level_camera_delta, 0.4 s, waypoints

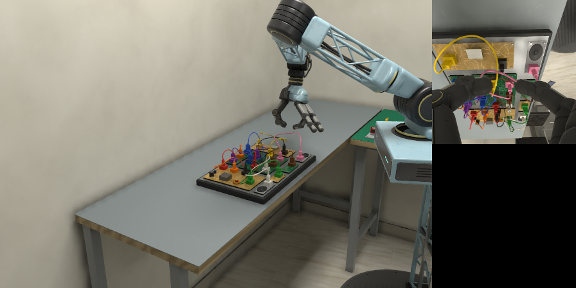R 289 601 1736, -13 97 -21, 78 -3 -63, 31, tips 0 -28 158, 30 125 157, 0 26 160, -30 125 157. Base. Camera 739, -1 36 93, 100 3 0

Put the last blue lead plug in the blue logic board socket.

R483517480510495491494t500501500i500499500m500495500r500500499 B500500500
